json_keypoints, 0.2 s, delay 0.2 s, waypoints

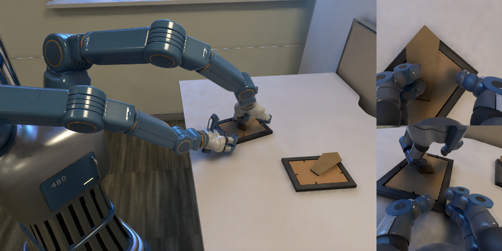R 445 458 31, 30 87 -39, 95 -28 10, 16, tips 0 -19 114, 15 17 116, -15 21 117. L 465 597 41, 2 47 -88, 96 24 15, 46, tips 0 35 108, 15 -33 109, -15 -33 110. Camera 844 -246 712, -50 61 -61, 77 63 -1
{"right": {"points": [409.5, 353.4, 77.0, 428.2, 463.1, 28.7, 462.1, 453.2, 32.4], "thumb": [0.0, -18.9, 114.1], "index": [15.2, 17.3, 115.8], "middle": [-14.7, 21.1, 117.1]}, "left": {"points": [462.4, 540.5, 146.8, 496.2, 604.9, 45.9, 433.2, 589.4, 36.2], "thumb": [0.0, 35.1, 107.8], "index": [14.8, -33.3, 109.4], "middle": [-14.6, -32.9, 109.6]}}

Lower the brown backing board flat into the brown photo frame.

{"right": {"points": [392.5, 325.4, 108.2, 391.0, 441.2, 57.1, 467.5, 418.0, 65.5], "thumb": [0.0, -44.9, 115.4], "index": [15.2, 40.8, 117.2], "middle": [-15.3, 42.1, 117.2]}, "left": {"points": [460.1, 539.2, 168.4, 518.1, 608.9, 72.0, 410.6, 584.3, 54.2], "thumb": [0.0, 56.4, 115.7], "index": [14.8, -55.3, 117.1], "middle": [-17.0, -68.5, 116.6]}}
